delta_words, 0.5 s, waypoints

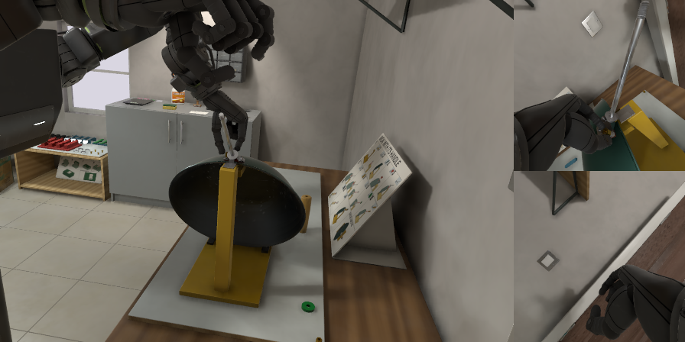R -6 30 355, 63 77 -10, 76 -64 -12, 10, tips 14 23 90, 14 56 92, 5 36 62, -9 34 55, -18 33 50. L -40 220 747, 0 100 0, -100 0 8, 5, tips 13 -26 105, 13 -51 106, 5 -37 58, -8 -35 51, -18 -34 46. Base. Camera 538, 3 33 94, 100 -8 0

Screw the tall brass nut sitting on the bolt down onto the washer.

R down 1 near 2t500500500i500500500m500500499r500500500l500500499 L left 1 up 1 near 2 ccw 49 close 1t499499500i500500500m500501504r500500503l500501502 B500500500
